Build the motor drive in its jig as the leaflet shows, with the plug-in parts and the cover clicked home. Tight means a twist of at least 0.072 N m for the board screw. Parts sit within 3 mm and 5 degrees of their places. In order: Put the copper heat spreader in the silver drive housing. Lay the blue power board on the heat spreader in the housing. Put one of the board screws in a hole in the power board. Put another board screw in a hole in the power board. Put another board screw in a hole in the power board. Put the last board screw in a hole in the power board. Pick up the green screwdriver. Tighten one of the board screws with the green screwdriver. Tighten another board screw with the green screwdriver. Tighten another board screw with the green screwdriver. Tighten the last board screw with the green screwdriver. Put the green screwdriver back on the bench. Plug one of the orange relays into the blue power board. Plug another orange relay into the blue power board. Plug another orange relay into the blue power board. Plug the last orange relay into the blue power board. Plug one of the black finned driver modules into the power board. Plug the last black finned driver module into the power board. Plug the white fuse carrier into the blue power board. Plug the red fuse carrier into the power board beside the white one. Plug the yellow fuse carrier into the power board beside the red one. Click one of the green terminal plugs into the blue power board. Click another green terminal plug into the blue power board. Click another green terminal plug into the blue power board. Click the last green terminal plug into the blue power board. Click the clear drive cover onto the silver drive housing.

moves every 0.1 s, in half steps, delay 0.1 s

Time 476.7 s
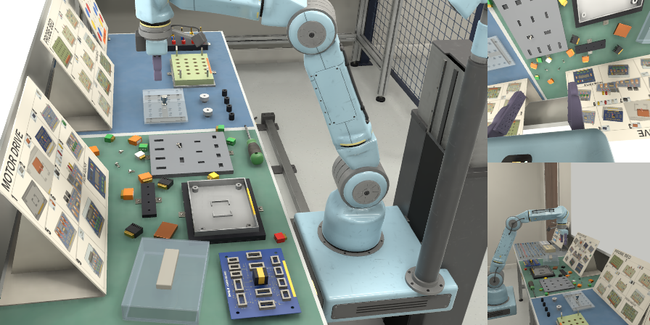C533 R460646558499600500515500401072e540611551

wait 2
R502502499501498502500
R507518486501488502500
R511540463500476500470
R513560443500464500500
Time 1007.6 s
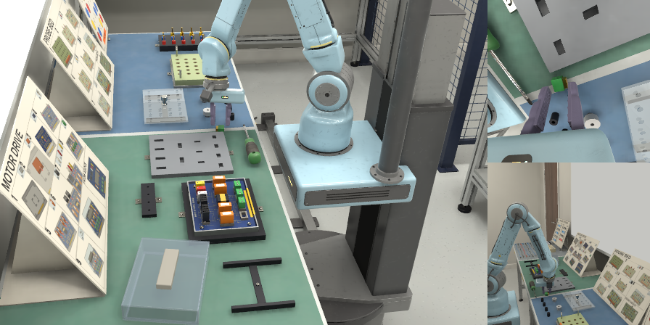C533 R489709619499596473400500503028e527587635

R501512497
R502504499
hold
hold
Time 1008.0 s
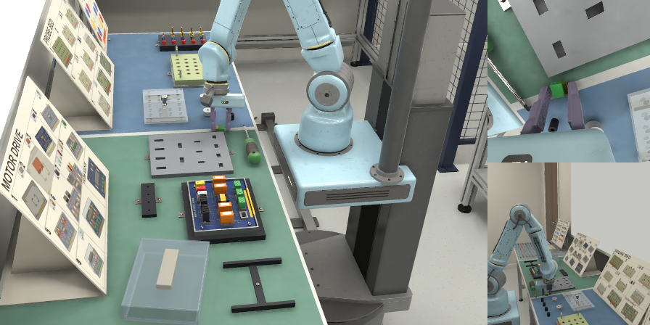C533 R489712619499596473400500503028e523589636

R500500500500500500472
hold
hold
hold
hold
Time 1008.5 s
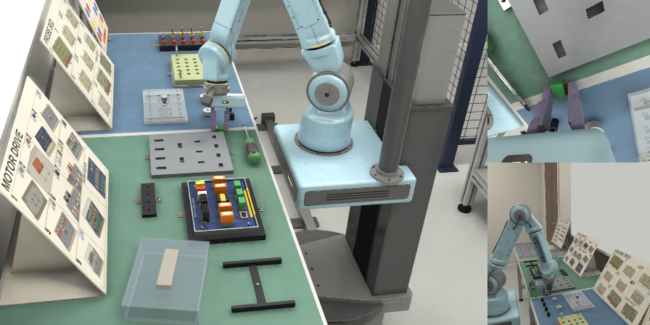C533 R489712619499596473400500503022e523589636

hold
hold
hold
R500492500
R500484500
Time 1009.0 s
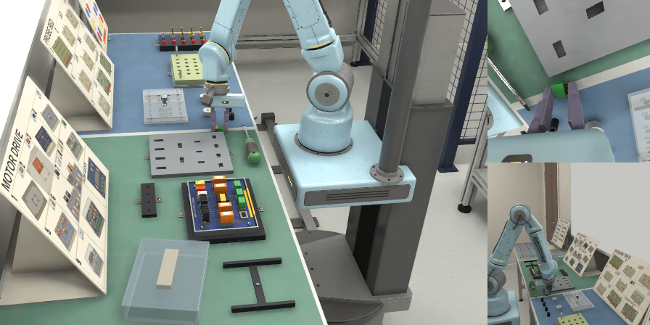C533 R489712619499596473400500503022e523589636

R501474497500496500500
R501470491500488500500
R502480478500470500500
R503490464500450500500
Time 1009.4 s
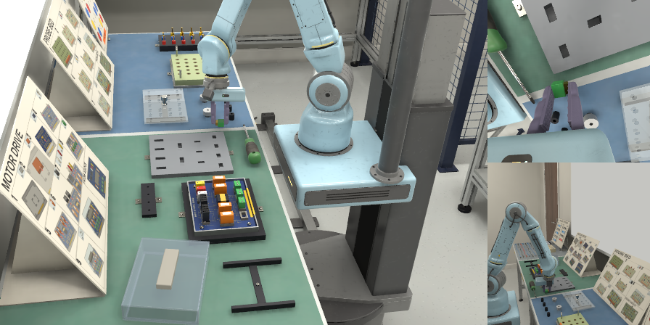C533 R489706617500596473400499496022e528586634

R503498455500434500500
R505498450500426500500
R504498446500422500500
R502498447500422500500
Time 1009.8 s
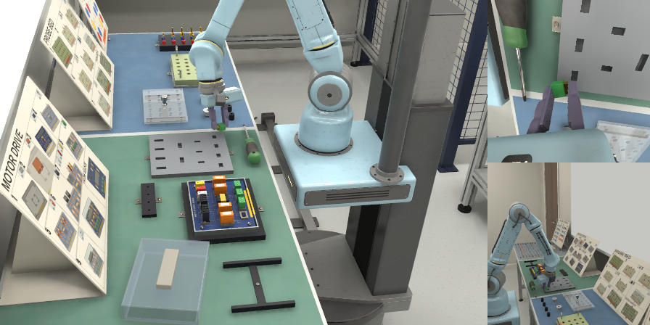C533 R490705607514596477415499447022e526587630

R502500447500420500500
R503500449500424500500
R503498449500424500500
R501498450500422500500
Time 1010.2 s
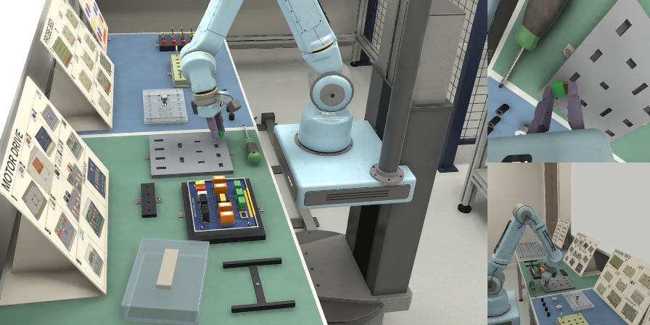C533 R491705595524596489460500408022e520590625

R501498450500422500500
R501498450500422500500
R501498450500422500500
R499498451500424500500e480516472
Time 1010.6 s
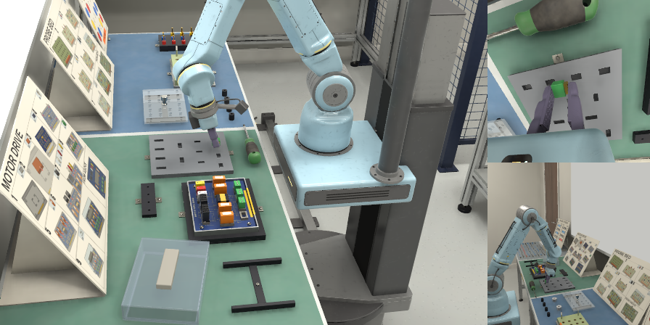C533 R491705586527596503512500401022e516593618

R497500451500428500500
R497500456500432500500
R499500466500450500500
R500504478500468500500
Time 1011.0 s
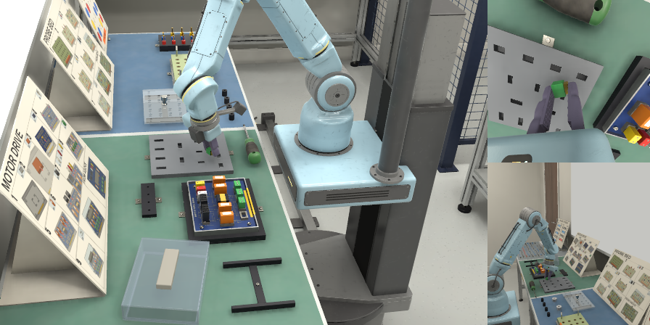C533 R490704574520596519567500426022e512596611

R500510489500484500500
R501514497500494500500
R500514500
R500514500
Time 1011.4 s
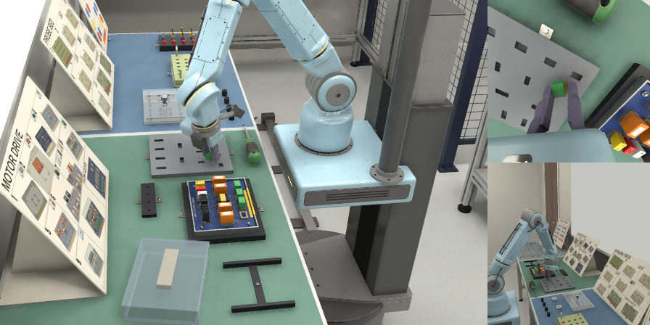C533 R490707572518596521575500434022e510598609

R500512500
R500510500
R500506500
hold
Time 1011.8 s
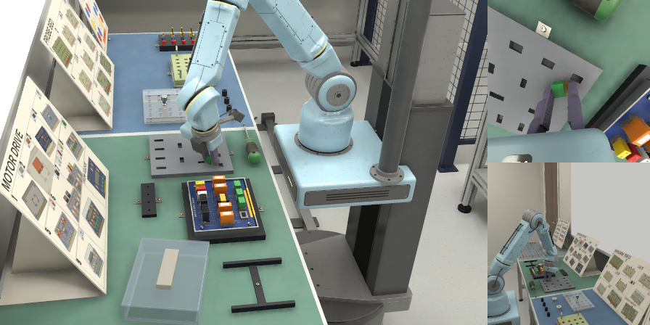C533 R490709572518596521575500433022e508599608

hold
R500500500500500500510
R500500500500500500506
hold
hold
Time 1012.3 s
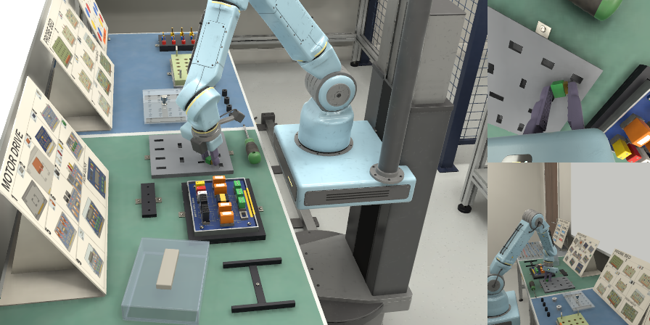C533 R490709572518596521575500433028e508599608

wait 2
R500494500
R500486500
R500474500499496503500
R500468500495490504500
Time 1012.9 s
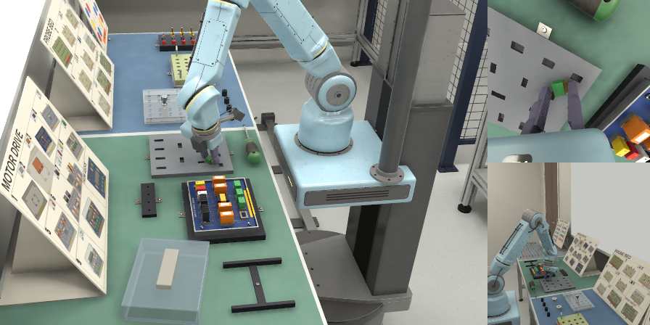C533 R490708572518596521575500433028e509598608

R495476504488476507500
R490488508481460512500
R488496512473446513500
R487498510467436514504
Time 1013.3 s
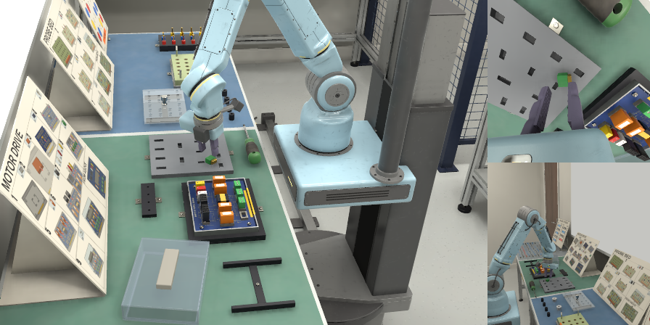C533 R489703573511598516583500444028e515594612

R488498512463436511500
R491496510464438506500e492500579
R491496510466442501500e473516591
R493496509466444497500
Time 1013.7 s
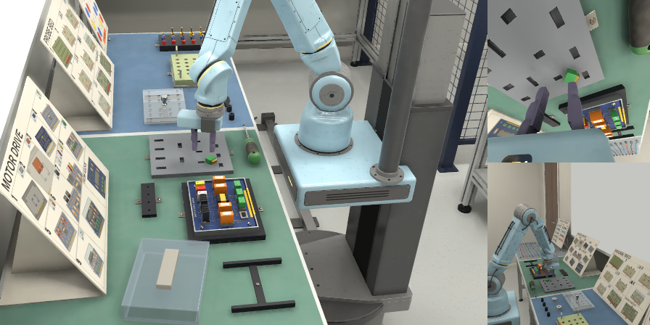C533 R487702575499600491600500494032e517591626

R496498510467444494500
R496496512465440489500
R495494513465434484500
R495494515468436481500
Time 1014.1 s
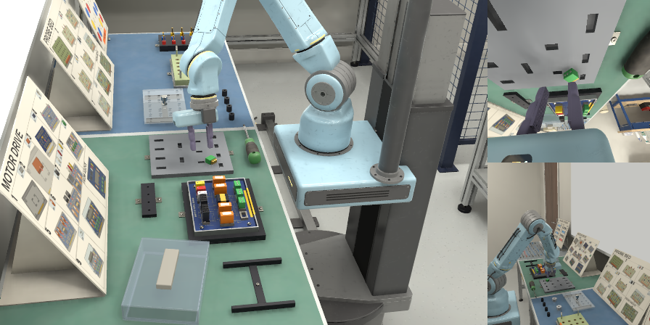C533 R486702577513594469593500538032e506601649

R499498513474444478494
R500500511482460483500
R500504506489476489500
R501512502496490495500
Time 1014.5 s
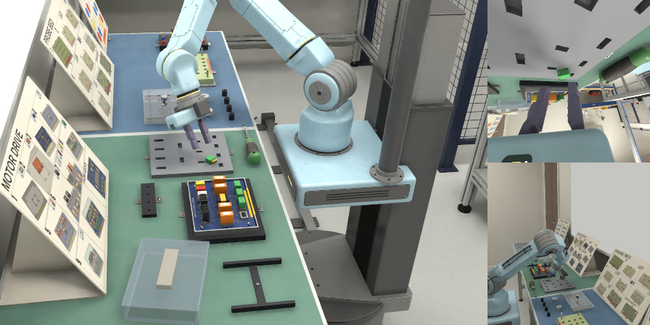C533 R485701580537585462572499570030e494621666

R500516500
hold
hold
hold
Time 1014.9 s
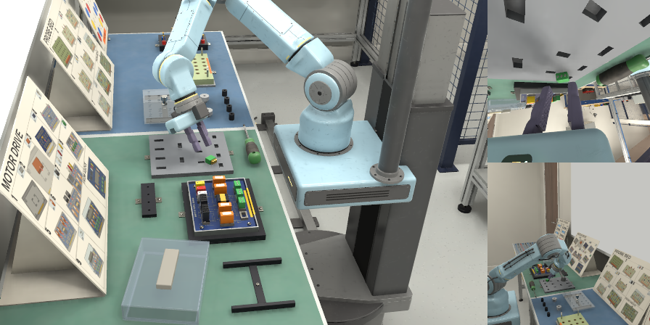C533 R485703581543582463566499575026e491624667

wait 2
R502504499
R503510497
R506520493
R511526491
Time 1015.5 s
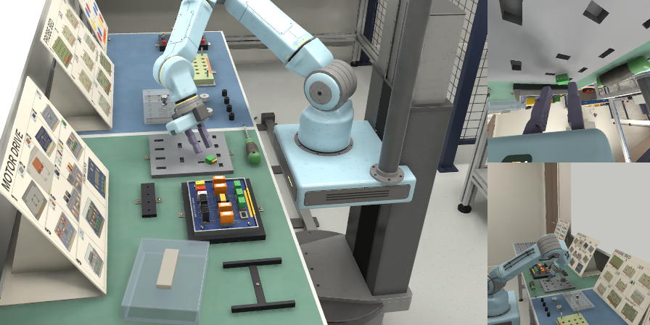C533 R486705580543582463567499575026e491625666

R511524491498500501500
R508516492
R502508495
hold
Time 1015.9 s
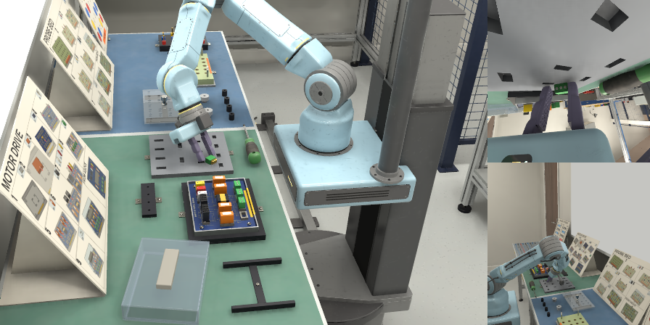C533 R488709578543582462566500575026e489627665

R499502498
R500500500500500500474
R500500500
hold
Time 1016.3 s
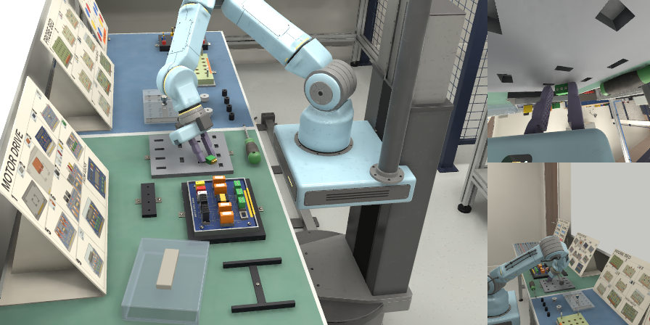C533 R488710578543582462566500575025e488627664

hold
hold
hold
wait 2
R500494500
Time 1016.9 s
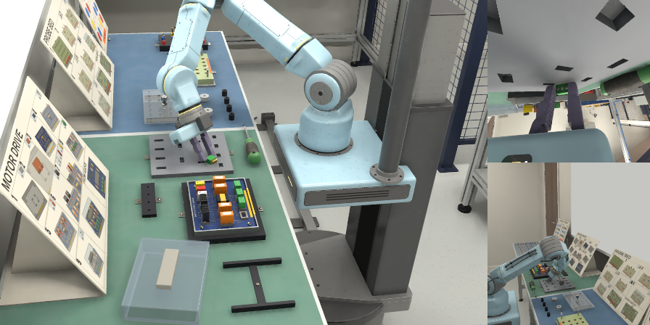C533 R488709578543582462566500575020e488627665

R500486500
R500466500
R501450497503498501500
R506442489508494508500
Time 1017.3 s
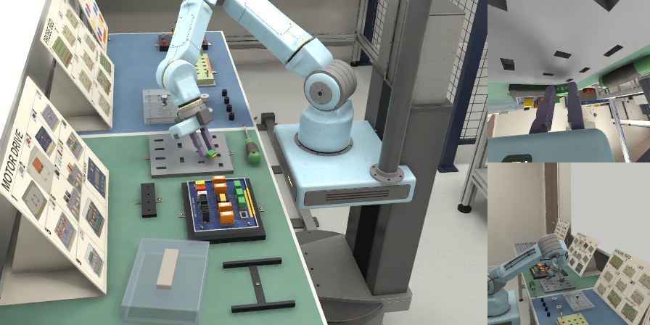C533 R487704578542582462566500575020e490625665

R511446474513488516500
R520464453521478530500
R525484435531470543500e532422372
R530496425532466552500e524444369
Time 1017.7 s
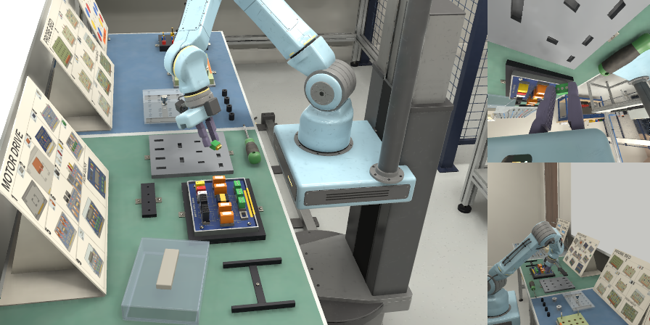C533 R490695572534591475559500581020e496612654

R528500421530464557500e514468373
R526500422524466559500e508486382
R525498420521466561500e506498385
R522496424516468559500e507506391
